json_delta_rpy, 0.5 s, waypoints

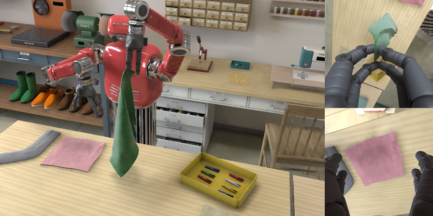R 470 40 204, 0 0 -100, 0 100 0, 126, tips 18 -74 147, 18 74 147, -18 74 147, -18 -74 147. L 531 360 511, 17 3 -99, -85 -50 -16, 0, tips 17 0 145, 18 -10 146, -18 -4 147, -18 5 146. Camera 1613 1100 1074, -76 -43 -49, -50 87 2

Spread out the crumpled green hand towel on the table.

{"right": {"position": {"x": -0.1, "y": 0.0, "z": 0.1}, "rotation": {"roll": 0.0, "pitch": -0.1, "yaw": 0.0}}, "left": {"position": {"x": -0.2, "y": 0.0, "z": 0.1}, "rotation": {"roll": 0.0, "pitch": -0.1, "yaw": -0.1}, "thumb": {"thumb_x": 1.7, "thumb_y": -25.2, "thumb_z": -17.4}, "index": {"index_x": 0.0, "index_y": 38.2, "index_z": -26.0}, "middle": {"middle_x": 0.0, "middle_y": 39.1, "middle_z": -30.1}, "ring": {"ring_x": 0.0, "ring_y": -38.3, "ring_z": -29.3}}}
